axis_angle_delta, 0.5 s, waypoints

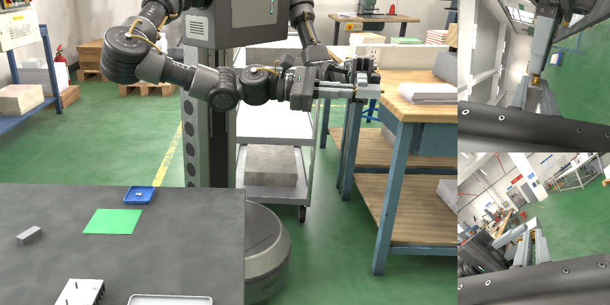R 632 -220 236, 84 54 0, 50 -78 -37, 7. L 648 -187 235, 53 -85 0, 0 0 -100, 19. Camera 1082 -988 468, -67 62 -41, 68 74 0

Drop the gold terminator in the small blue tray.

right position: -0.1 -0.1 0.0; rotation: -0.85 -0.53 0.00 61.0; gripper: 0.0
left position: 0.1 0.0 0.1; rotation: -0.40 -0.34 0.85 0.3; gripper: 0.0
